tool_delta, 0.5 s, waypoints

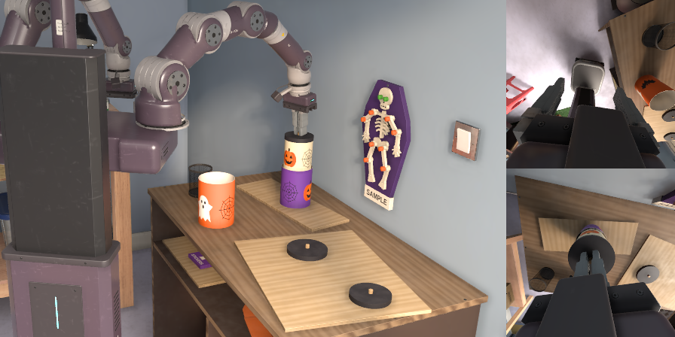R 164 558 1966, 8 99 10, 73 0 -68, 9. L -384 533 1931, 0 100 0, 100 0 -10, 94. Base. Camera 807, 1 33 94, 100 -3 0

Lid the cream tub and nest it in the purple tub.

R491500572500500500491 L500500500 B500500500
